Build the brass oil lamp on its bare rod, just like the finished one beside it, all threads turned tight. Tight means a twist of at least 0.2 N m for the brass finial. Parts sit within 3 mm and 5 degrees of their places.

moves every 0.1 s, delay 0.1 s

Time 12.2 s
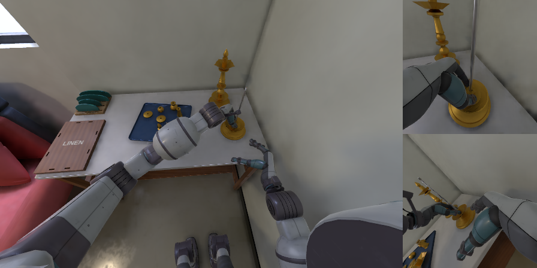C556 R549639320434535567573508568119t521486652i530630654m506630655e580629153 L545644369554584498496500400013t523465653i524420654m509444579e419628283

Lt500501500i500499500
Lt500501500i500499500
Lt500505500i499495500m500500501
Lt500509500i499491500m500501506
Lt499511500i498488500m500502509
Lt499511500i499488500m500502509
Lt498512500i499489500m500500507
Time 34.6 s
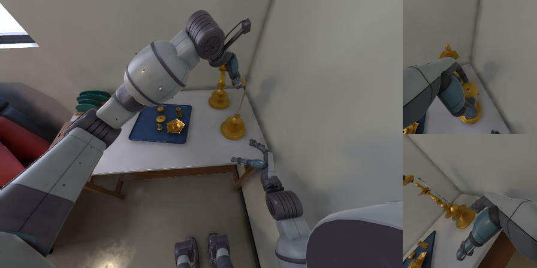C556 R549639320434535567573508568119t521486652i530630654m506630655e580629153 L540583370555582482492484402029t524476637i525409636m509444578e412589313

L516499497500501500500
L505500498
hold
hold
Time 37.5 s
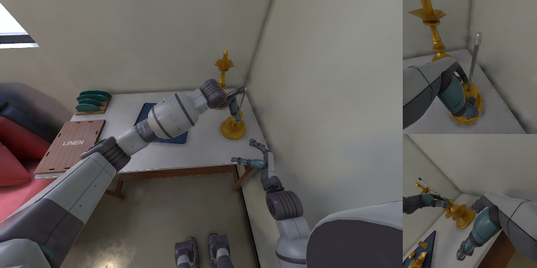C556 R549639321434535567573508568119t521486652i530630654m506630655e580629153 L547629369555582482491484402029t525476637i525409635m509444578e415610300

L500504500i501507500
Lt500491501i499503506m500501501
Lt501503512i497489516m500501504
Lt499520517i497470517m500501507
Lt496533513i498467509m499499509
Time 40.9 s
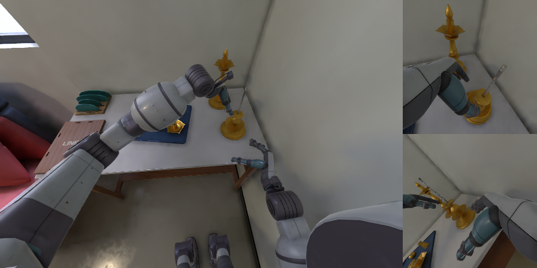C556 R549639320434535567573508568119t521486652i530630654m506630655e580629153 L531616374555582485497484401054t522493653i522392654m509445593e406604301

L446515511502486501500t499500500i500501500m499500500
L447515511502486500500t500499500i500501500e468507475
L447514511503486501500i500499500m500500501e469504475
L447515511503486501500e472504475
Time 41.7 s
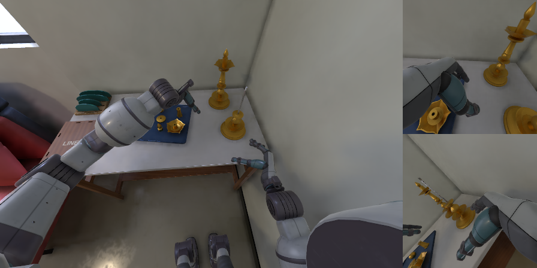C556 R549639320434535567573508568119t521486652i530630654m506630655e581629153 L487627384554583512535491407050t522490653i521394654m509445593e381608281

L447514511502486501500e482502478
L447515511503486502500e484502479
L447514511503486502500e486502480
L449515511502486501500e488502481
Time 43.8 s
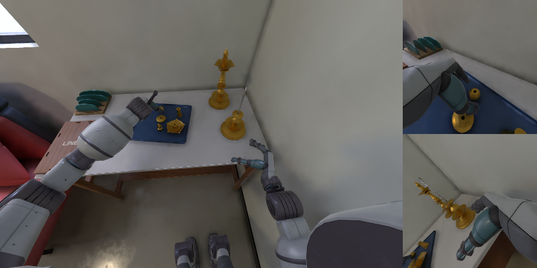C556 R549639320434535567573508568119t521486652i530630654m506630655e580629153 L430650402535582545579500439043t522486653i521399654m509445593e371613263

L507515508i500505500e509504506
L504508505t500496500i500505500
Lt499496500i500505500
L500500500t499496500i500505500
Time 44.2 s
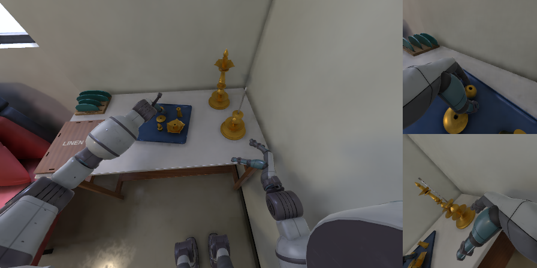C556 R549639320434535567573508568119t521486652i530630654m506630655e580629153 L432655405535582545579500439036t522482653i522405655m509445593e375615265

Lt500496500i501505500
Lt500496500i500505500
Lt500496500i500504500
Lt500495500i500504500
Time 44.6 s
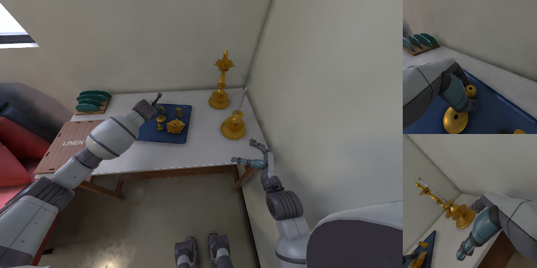C556 R549639320434535567573508568119t521486652i530630654m506630655e580629153 L432655405535582545579500439027t521476653i522412655m509445593e375615265

Lt500495500i500504500
Lt500495500i500504500
Lt500495500i500499500
Lt500498500i500502500
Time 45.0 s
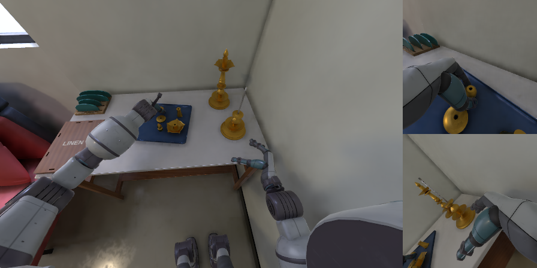C556 R549639320434535567573508568119t521486652i530630654m506630655e580629153 L432655405535582545579500439022t521472654i522414655m509445593e375615265

Lt500493498i501508498m500500497
Lt501489497i502514497m500501496
Lt501487497i502515497m500501496
Lt501487497m500500496
Lt501486497m500500496
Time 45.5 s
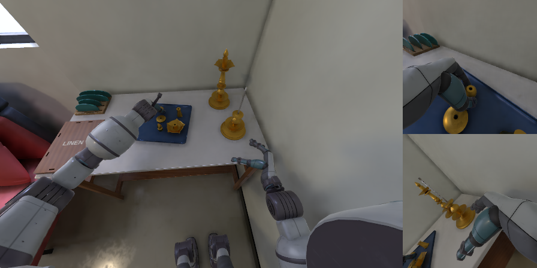C556 R549639320434535567573508568119t521486652i530630654m506630655e580629153 L432655405535582545579500439019t521470653i523416654m509446590e375615265

L500499500m500500496
L500494500m500500496
L500486500
L500477500m500500496
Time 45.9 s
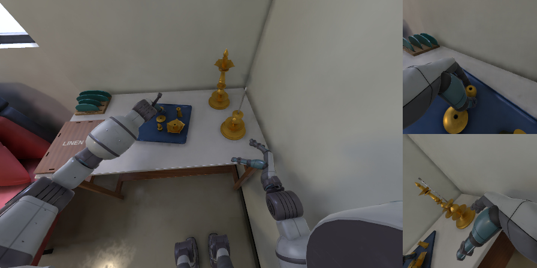C556 R549639320434535567573508568119t521486652i530630654m506630655e580629153 L432654405535582545579500439019t521470653i523416655m509446585e375615265

L502470499
L514465495500504500500m500500497e494489507
L527463491500507500500m500499498e495489509
L538465488500510500500e499491510
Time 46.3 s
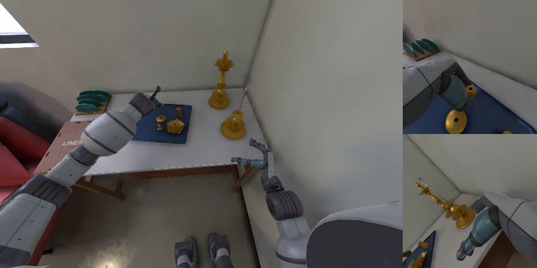C556 R549639320434535567573508568119t521486652i530630654m506630655e580629153 L434643404536582545578500438019t521470653i523416655m509446581e373612267

L544467487500511500500e503493511
L546468486500512500500e504493513
L547468485500512500500e506494515
L546469485500512500500e507494516
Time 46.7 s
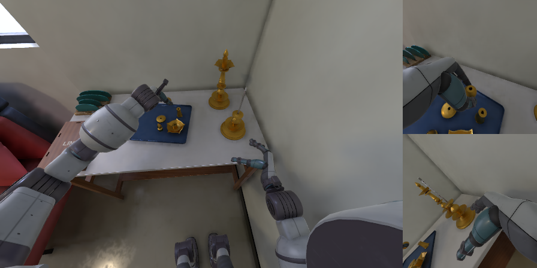C556 R549639321434535567573508568119t521486652i530630654m506630655e580629153 L452630399542582539568500427020t521470653i523416655m509445579e374609271

L546467486500512499500e509493518
L546468486499512499500e511492520
L547468486499512500500e513492521
L547468486500512500500e515492522
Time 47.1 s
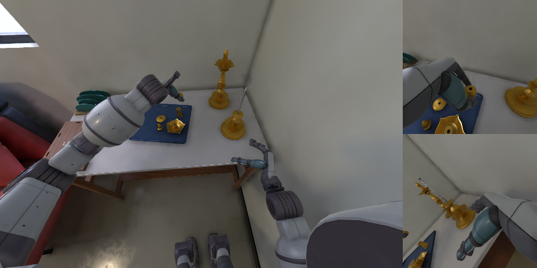C556 R549639320434535567573508568119t521486652i530630654m506630655e580629153 L471617392547582532555500417020t521470653i523416655m509445579e377606279

L546468487500512500500e516491523
L547469486500512499500e518491524
L546468486500512499500e519490525
L546469486500512500500e521489525
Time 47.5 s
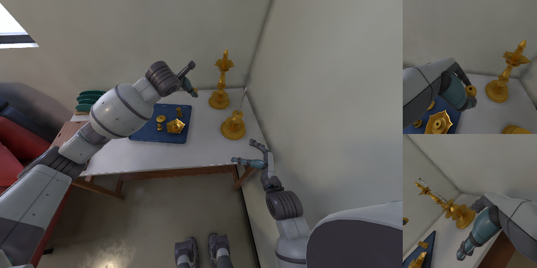C556 R549639320434535567573508568119t521486652i530630654m506630655e580629153 L491604386552582524541500409020t521470653i523416655m509445579e384603288

L547468486500512500500e524488526
L548469486500512500500e526487526
L549473485499512499500e527488525
L550474485499512499500e529488524
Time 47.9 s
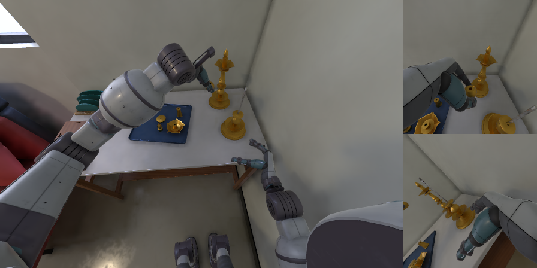C556 R549639320434535567573508568119t521486652i530630654m506630655e580629153 L513590379555582513523501403020t521470653i523416655m509445579e397597301

L550476485500513500500e531488523
L550479485500513500500e532489521
L549482485500512500500e532490519
L542485488500510499500t503487498m500499499e527491516
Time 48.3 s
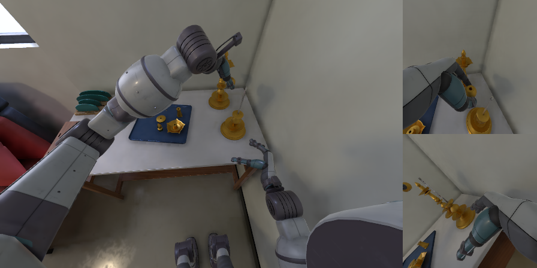C556 R549639320434535567573508568119t521486652i530630654m506630655e580629153 L534581372557582503505500400020t521470653i523416655m509445579e410592310

L531490490500508499500
L516495495
L505497498500502500500
hold
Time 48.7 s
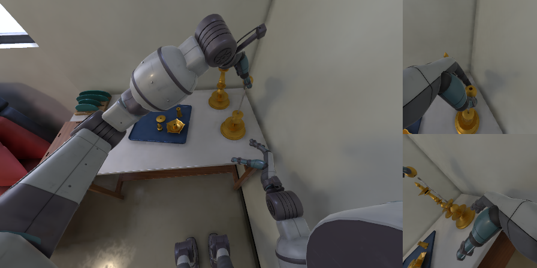C556 R549639320434535567573508568119t521486652i530630654m506630655e580629153 L545578369557582498496500400020t522471653i523416655m509444579e416591313

hold
L499501501500500497500
L499504501499500495500
L499508501498500495500t501486497
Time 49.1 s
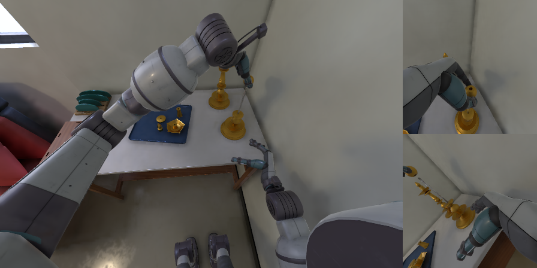C556 R549639320434535567573508568119t521486652i530630654m506630655e580629153 L545578369558582497495500400020t522471653i523416655m509444579e416591313

L500509501
L500510500499500498500
L500510500
L500506500
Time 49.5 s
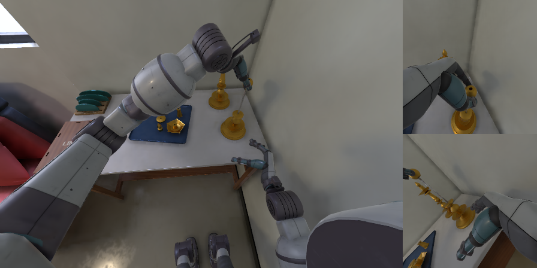C556 R549639320434535567573508568119t521486652i530630654m506630655e580629153 L545582369562579495495498400020t522471653i523416655m509444579e415595310

hold
L500500500
hold
L500502500
L500512501
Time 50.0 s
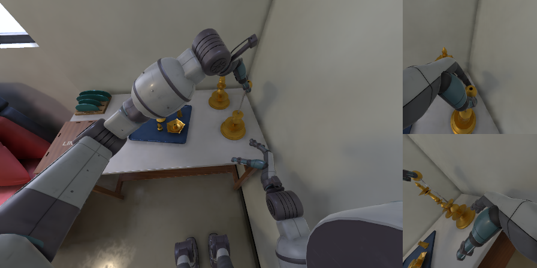C556 R549639320434535567573508568119t521486652i530630654m506630655e580629153 L545583369562578495495498400020t522471653i523416655m509444579e415597309

L500526501
L500542500e494520485
L500550501e493523481
L499554501e494525479
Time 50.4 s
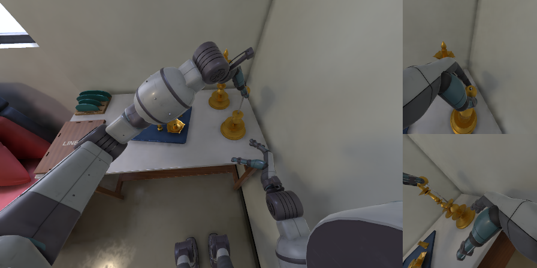C556 R549639320434535567573508568119t521486652i530630654m506630655e580629153 L545596369562578495495498400020t522471653i523417655m509444578e413604304

L500552501e496524479
L500545500e497520482
L500536500e497515486
L500525500e498510491
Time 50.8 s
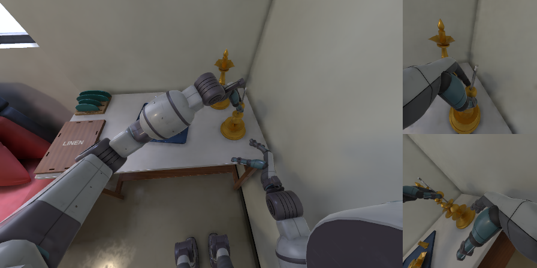C556 R549639321434535567573508568119t521486652i530630654m506630655e580629153 L545614369562578495495498400021t522471653i523417655m509444579e412611298

L500516500
L500507501
hold
hold
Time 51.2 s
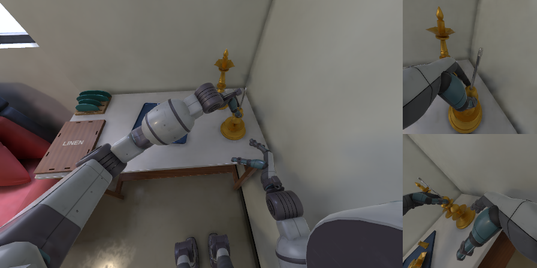C556 R549639321434535567573508568119t521486652i530630654m506630655e580629153 L545621369562578495495498400021t523471653i523417655m509444578e411614295

L500503500t500485497
Lt499489498i501509498
L500502500t500496499i501503499
L500500500t500501500i500499500
hold
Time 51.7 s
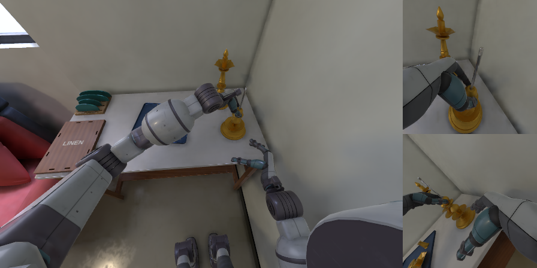C556 R549639320434535567573508568119t521486652i530630654m506630655e580629153 L545621369562578495495498400022t523472653i523416655m509444579e411614295

Lt500501500
Lt500501500i500499500
Lt500503500i499497500
Lt500507500i499492500m500501504
Lt500508500i499489500m500502509
Lt499509500i499489500m500502509
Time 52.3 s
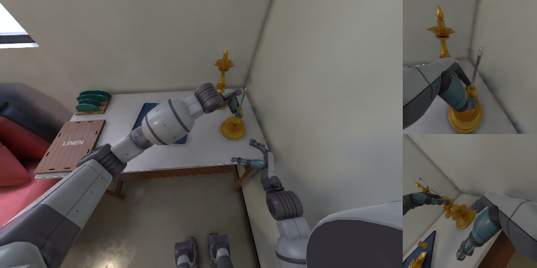C556 R549639320434535567573508568119t521486652i530630654m506630655e580629153 L545621369562578495495498400030t522478653i522410655m509445581e411614295

Lt499505500m500501509
Lt499502500
Lm500499504
L497496501
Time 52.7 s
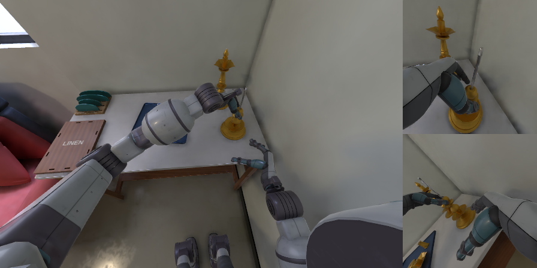C556 R549639320434535567573508568119t521486652i530630654m506630655e580629153 L545621369562578495495498400040t522484653i521401655m509446591e411614295

L491488501
L483479501
L478473501
L470475503500498500500e477486501
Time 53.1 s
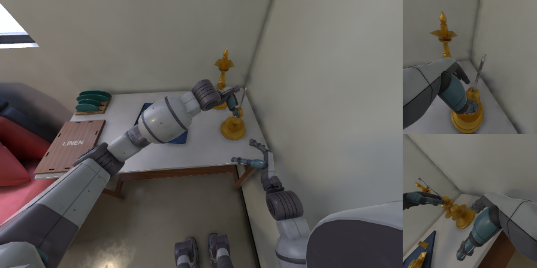C556 R549639320434535567573508568119t521486652i530630654m506630655e580629153 L541617369562578495495498400040t521484653i521401655m509445592e408612295

L460484506500494501500e472489494
L452496509500490501500e470496486
L449509511500487501500e472503480
L449518512500485501500e474507477
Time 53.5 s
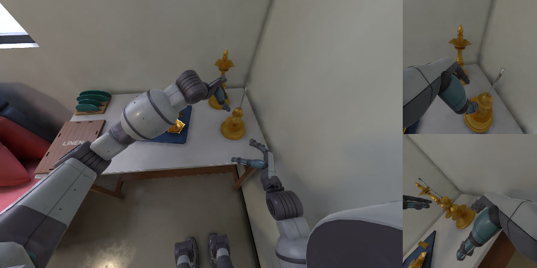C556 R549639321434535567573508568119t521486652i530630654m506630655e580629153 L526610372562579501503498400040t521484653i521401655m509445592e398608293

L449520512500485502500
L449520512500485502500
L448521512499484502500
L448520513500484502500e481504478
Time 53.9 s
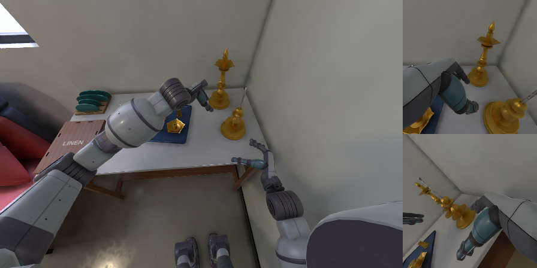C556 R549639320434535567573508568119t521486652i530630654m506630655e581629153 L505617377559580513524498403040t521484653i521401655m509445592e388611283

L449520512500484502500e482502480
L449520512500484502500e484502480
L449520512500484502500e487504481
L450520513500485502500e489504483
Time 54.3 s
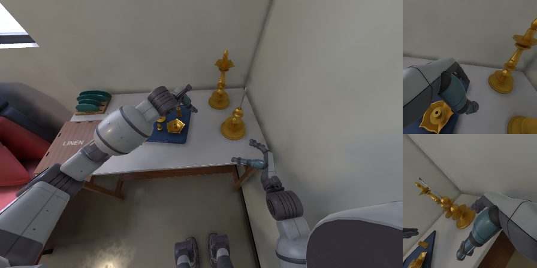C556 R549639320434535567573508568119t521486652i530630654m506630655e581629153 L483626383553581525545498411040t521484653i521401655m509445592e380613274

L450520513500485502500e490504484
L456517511500487502500e492502487
L465514508500489502500e495501491
L477509505500492501500
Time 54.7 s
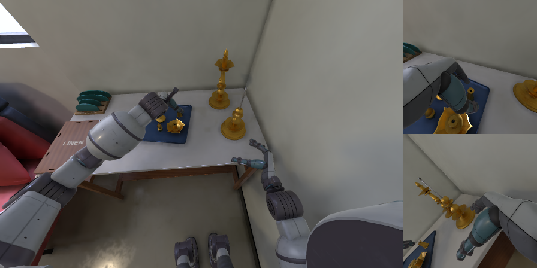C556 R549639320434535567573508568119t521486652i530630654m506630655e581629153 L461634389544582536564500423040t521484653i521401655m509445592e375614267

hold
L498501501
hold
hold
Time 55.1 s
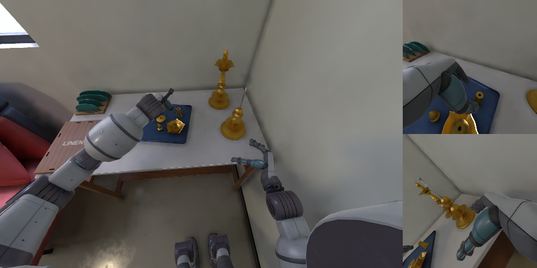C556 R549639321434535567573508568119t521486652i530630654m506630655e580629153 L456636390542582538568500426040t521484653i521401655m509445592e375614266

L505507504t500496500i500504500
L509514507t500495500i500505500
L512518508t500495500i500505500
L510517508t500496500i501505500
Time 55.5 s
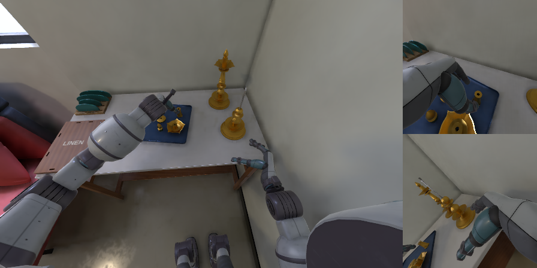C556 R549639321434535567573508568119t521486652i530630654m506630655e580629153 L458639392542582538567500426036t521481654i521404655m509445592e377616267

L509515507t500496500i501506500
L507514506t500496500i501506500e507504504
L506512506t500496500i500505500
L505512505t500496500i500505500
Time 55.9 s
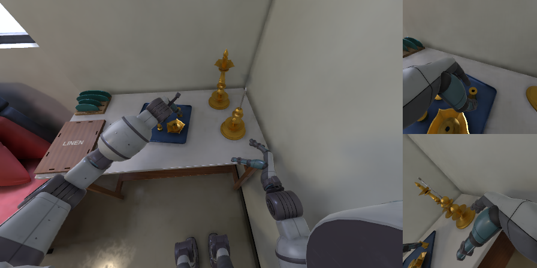C556 R549639320434535567573508568119t521486652i530630654m506630655e580629153 L462646395542582538568500426027t521475654i522411655m509445592e382619269

L504507503t500495500i500505500
Lt500495500i501506500
Lt500495500i501505500
Lt500495500i501505500
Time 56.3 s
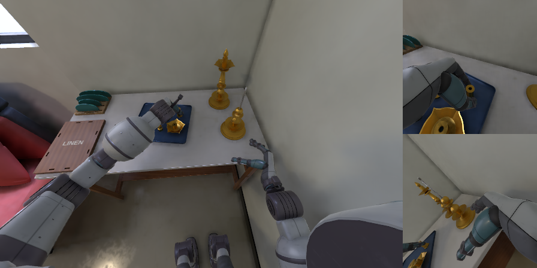C556 R549639320434535567573508568119t521486652i530630654m506630655e580629153 L463648396542582538568500426019t521471654i523417655m509445592e383619269

Lt500495500i500502500
Lt500495500i499500500
Lt500494500i500499500
Lt500497499i500504499
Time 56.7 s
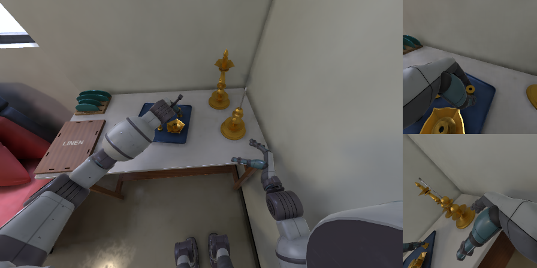C556 R549639320434535567573508568119t521486652i530630654m506630655e580629153 L463648396542582538568500426012t521465654i523419655m509445592e383619269

Lt500495498i501508498m500501498
Lm500501496
Lt501494499
Lt501493499m500500496
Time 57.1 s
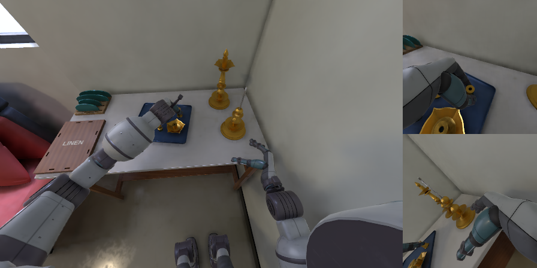C556 R549639320434535567573508568119t521486652i530630654m506630655e580629153 L463648396542582538568500426010t521464653i523421655m509446590e383619269

Li501507499m500500496
Lt501493498m500500496
L500499500m500500496
L500494500t501492498i501508498m500500496
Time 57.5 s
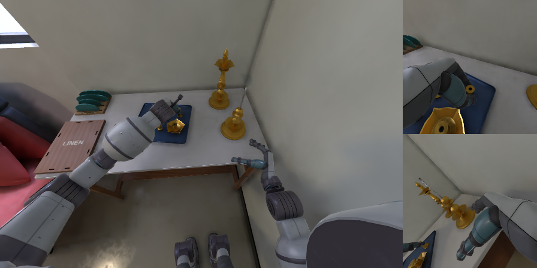C556 R549639320434535567573508568119t521486652i530630654m506630655e580629153 L463648396542582538568500426010t521464653i523421655m509446584e383619269

L500487501m500500496
L500478501t501491498i501508498m500500497
L502471499500501500500t501490497i501510497m500499497e496490508
L511464496500503500500t502488497i502511497e496488512
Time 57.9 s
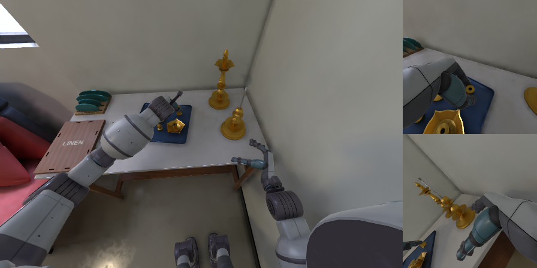C556 R549639320434535567573508568119t521486652i530630654m506630655e580629153 L463642396542582538568500426010t521464653i523421655m509446580e383619270

L521460493500506500500t502487497i502512496m500499499e499487515
L533460489500509500500i502513496e504489517
L538460488500511500500e507489519
L541462487499512500500i502512497e509490521
